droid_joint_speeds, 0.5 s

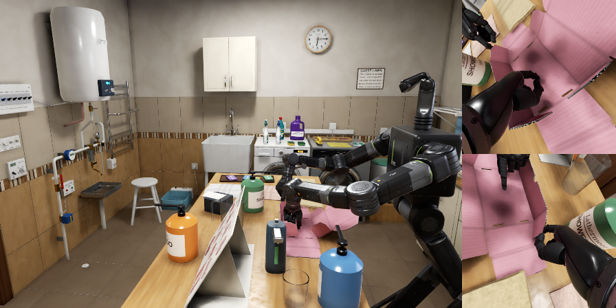R joints 48 31 -39 76 63 -85 -19, 515 -205 912, -29 -9 -95, 65 71 -27, 0, tips 33 78 94, 28 110 121, 5 40 64, -10 38 59, -22 37 55. L joints 69 25 -83 72 90 -67 -51, 497 87 887, 1 25 -97, 6 97 25, 0, tips 33 -78 95, 29 -111 121, 5 -40 64, -10 -38 58, -22 -38 54. Torso joints 374. Base. Camera 589 1382 1537, 15 -96 -23, -99 -15 -1

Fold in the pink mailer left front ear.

[-0.04, 0.02, 0.03, 0.02, 0.22, 0.05, -0.67, 1.00, 0.000, 0.000, 0.000, 0.000, 0.000, 0.000, 0.000, 0.000, 0.000, 0.000, 0.000, 0.000, 0.000, 0.000, 0.000, 0.00, 0.00, 0.00, 0.00, 0.00, 0.00, 0.00, 1.00, 0.000, 0.000, 0.000, 0.000, 0.005, 0.001, 0.000, 0.000, 0.000, 0.000, 0.000, 0.000, 0.000, 0.000, 0.000, 0.000, 0.000, 0.000, 0.000]
